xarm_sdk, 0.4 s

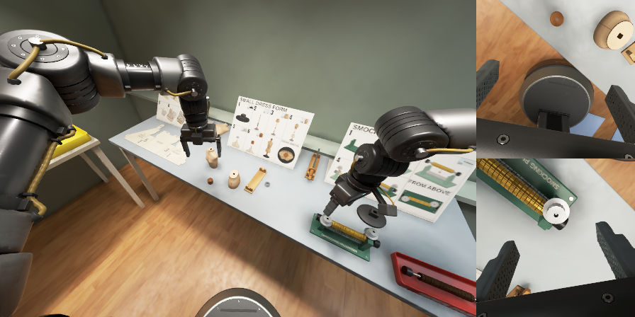R 396 -314 938, 0 0 -100, -41 91 0, 80. L 584 141 989, 0 0 -100, 0 -100 0, 110. Base. Camera 132 1 1398, 72 1 -69, 2 -100 0
right.set_servo_cartesian([396.1, -313.9, 938.3, -179.9, 0.2, -156.0])
right.set_gripper_position(616)
left.set_servo_cartesian([584.3, 141.1, 989.4, -180.0, 0.0, 0.0])
left.set_gripper_position(850)
base.move(0.0, 0.0, 0.0)

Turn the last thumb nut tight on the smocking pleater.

right.set_servo_cartesian([396.3, -312.9, 955.9, -179.9, 0.0, -156.0])
left.set_servo_cartesian([584.4, 141.2, 989.3, -180.0, 0.0, 0.0])
base.move(0.1, 0.0, 0.0)
